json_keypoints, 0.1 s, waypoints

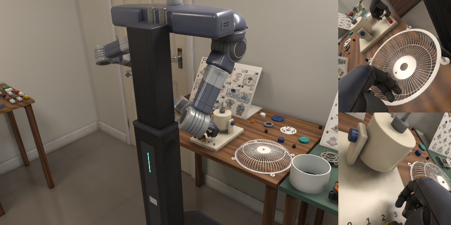R 176 -36 35, 4 -3 -100, 77 -63 5, 14, tips 16 27 103, 17 68 108, 7 43 74, -10 40 66, -21 39 59. L 243 433 92, 0 0 -100, 1 100 0, 29, tips 15 -24 125, 24 -71 127, 6 -65 124, -9 -40 66, -21 -39 60. Base. Camera -843 -822 811, 63 64 -44, 69 -72 -6
{"right": {"points": [170.7, -32.1, 155.0, 162.8, -25.3, 34.3, 188.7, -46.5, 36.1], "thumb": [15.9, 27.3, 103.1], "index": [17.0, 68.2, 108.1], "middle": [6.6, 43.4, 73.9], "ring": [-9.7, 40.2, 66.3], "little": [-21.2, 39.1, 59.3]}, "left": {"points": [242.7, 433.4, 212.3, 243.1, 457.8, 92.3, 242.8, 408.7, 92.4], "thumb": [15.0, -23.7, 125.2], "index": [23.8, -70.9, 126.7], "middle": [5.9, -64.6, 123.8], "ring": [-9.5, -40.3, 66.3], "little": [-21.3, -39.2, 60.1]}, "base": [0.0, 0.0, 0.000]}

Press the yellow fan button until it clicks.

{"right": {"points": [171.3, -32.7, 145.4, 163.0, -25.5, 24.3, 192.3, -50.0, 26.9], "thumb": [19.4, 22.5, 109.9], "index": [16.9, 68.3, 108.1], "middle": [6.6, 43.3, 73.3], "ring": [-9.7, 40.3, 66.5], "little": [-21.8, 39.9, 58.7]}, "left": {"points": [243.5, 433.8, 212.5, 243.4, 465.9, 92.4, 243.5, 401.3, 92.5], "thumb": [14.6, -4.1, 126.2], "index": [20.4, -91.2, 127.5], "middle": [5.0, -48.5, 102.7], "ring": [-9.5, -40.3, 66.4], "little": [-21.2, -39.2, 60.1]}, "base": [0.6, -0.2, 0.000]}
